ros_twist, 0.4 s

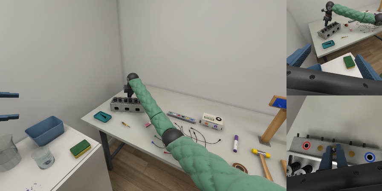R 1086 -96 85, 41 11 -90, 7 -99 -9, 11. L 687 417 328, 45 -81 -39, -88 -33 -33, 110. Camera 151 -13 636, 84 -18 -51, -21 -98 1

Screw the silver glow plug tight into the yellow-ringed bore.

right_twist: {linear: {x: 0.001, y: 0.000, z: 0.000}, angular: {x: -0.18, y: 0.05, z: -0.69}}
right_gripper: {position: 0.009}
left_twist: {linear: {x: 0.000, y: 0.000, z: 0.000}, angular: {x: 0.00, y: 0.00, z: 0.00}}
left_gripper: {position: 0.110}
